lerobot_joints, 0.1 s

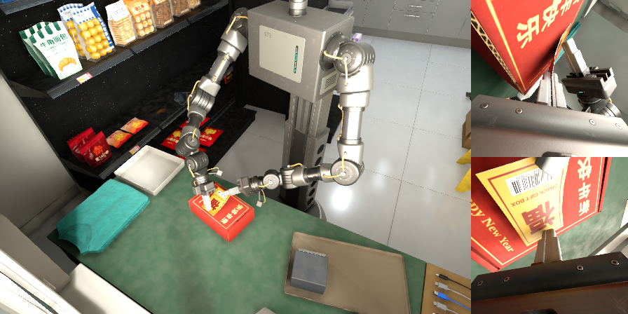R joints 45 5 -62 53 -47 -26 101, 575 20 96, 20 44 -87, -8 90 44, 0. L joints 18 25 -78 86 25 -11 -38, 477 30 111, 72 -60 -35, 46 4 88, 0. Torso joints 929. Base. Camera 931 678 1073, -45 -57 -69, -74 67 -6
{"right_j1.pos": 44.7, "right_j2.pos": 5.2, "right_j3.pos": -61.8, "right_j4.pos": 53.5, "right_j5.pos": -47.0, "right_j6.pos": -26.1, "right_j7.pos": 101.4, "right_grip.pos": 0, "left_j1.pos": 18.1, "left_j2.pos": 24.6, "left_j3.pos": -78.5, "left_j4.pos": 85.5, "left_j5.pos": 24.8, "left_j6.pos": -11.0, "left_j7.pos": -37.7, "left_grip.pos": 0, "t1.pos": 928.7, "forward.pos": 0.0, "left.pos": 0.0, "turn_left.pos": 0.0}

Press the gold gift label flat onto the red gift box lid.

{"right_j1.pos": 44.5, "right_j2.pos": 4.7, "right_j3.pos": -62.2, "right_j4.pos": 52.0, "right_j5.pos": -45.9, "right_j6.pos": -25.5, "right_j7.pos": 100.3, "right_grip.pos": 0, "left_j1.pos": 18.1, "left_j2.pos": 24.6, "left_j3.pos": -78.4, "left_j4.pos": 85.4, "left_j5.pos": 24.7, "left_j6.pos": -10.8, "left_j7.pos": -37.5, "left_grip.pos": 0, "t1.pos": 928.7, "forward.pos": 0.0, "left.pos": 0.0, "turn_left.pos": 0.0}
